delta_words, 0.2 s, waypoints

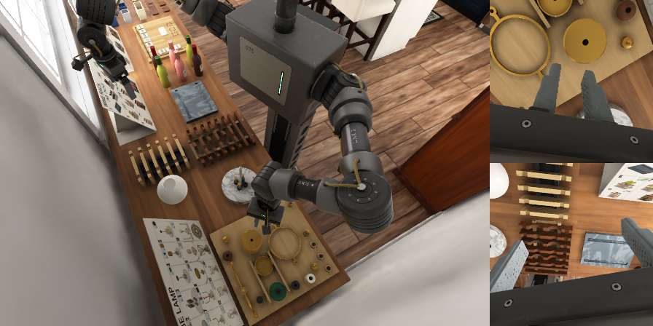R -426 660 675, 0 100 0, -72 0 69, 110. L 63 892 252, -7 98 -19, -95 0 31, 26. Base. Camera 1079, 0 87 49, 100 0 0

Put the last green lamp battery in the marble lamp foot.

R away 1 L right 54 down 20 near 2 tipaway 0 B500500500
